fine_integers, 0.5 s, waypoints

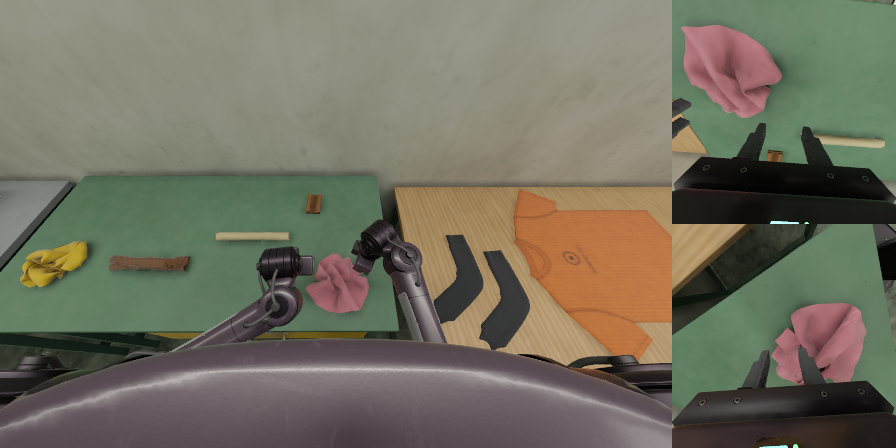R 421 -83 978, 13 9 -99, -91 41 -8, 40. L 385 111 1033, 37 0 -93, 0 100 0, 51. Base. Head 0 56. Camera 125 1 1643, 56 0 -83, 0 -100 0
42104,-8260,97793,-16248,25074,67,3995,38477,11141,103346,-34,27586,23,5052,0,0,0,-16,9785

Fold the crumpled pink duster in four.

43341,-7539,95737,-21890,21777,56,3495,38467,11122,103351,-32,27584,25,5052,4,12,1,-16,9782
